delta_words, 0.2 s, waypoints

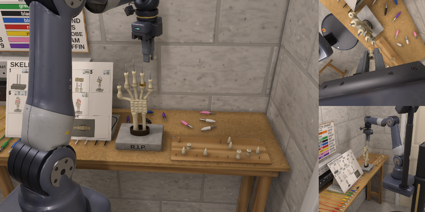R -38 334 895, 1 100 0, 47 0 88, 15. Base. Camera 674, 0 50 87, 100 1 0

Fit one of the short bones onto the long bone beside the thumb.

R left 45 up 20 away 6 tipaway 0 close 14 B500499500
